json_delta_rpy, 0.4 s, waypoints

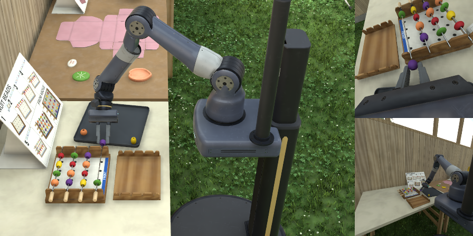R 529 19 53, 0 70 -71, 100 -1 0, 23. Base. Camera 316 1633 1376, -4 -80 -60, -100 3 2

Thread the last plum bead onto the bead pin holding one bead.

{"arm": {"position": {"x": 0.1, "y": 15.5, "z": 1.1}, "grip": 0.00}, "base": {"forward": 0.1, "left": -0.1, "turn_left": 0.0}}
